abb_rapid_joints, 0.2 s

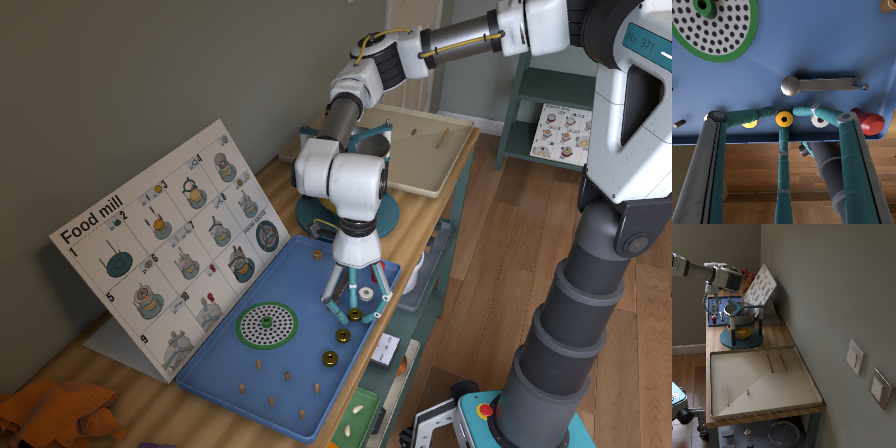R joints 69 26 -89 94 -110 82 42, 453 -5 18, -1 1 -100, -90 -44 0, 30, tips 0 -22 199, 19 11 199, -18 10 199. Torso joints 457. Base. Camera 574 624 717, -11 -79 -61, -99 13 1
MoveAbsJ [68.9,26.3,-89.3,93.6,-109.6,82.5,42.1], vmax, fine, tool0;
g_MoveTo 30.5;
Set_thumb [0.0,-21.7,199.5];
Set_index [19.5,11.3,199.3];
Set_middle [-18.1,10.2,199.4];
Set_torso [457.4];
Set_base [0.0,0.0,0.0];

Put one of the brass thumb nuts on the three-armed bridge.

MoveAbsJ [68.9,26.3,-89.3,93.6,-109.7,82.5,42.2], vmax, fine, tool0;
g_MoveTo 19.7;
Set_thumb [0.0,-16.6,197.5];
Set_index [12.1,7.2,196.8];
Set_middle [-11.0,6.4,196.9];
Set_base [-0.1,0.0,0.0];
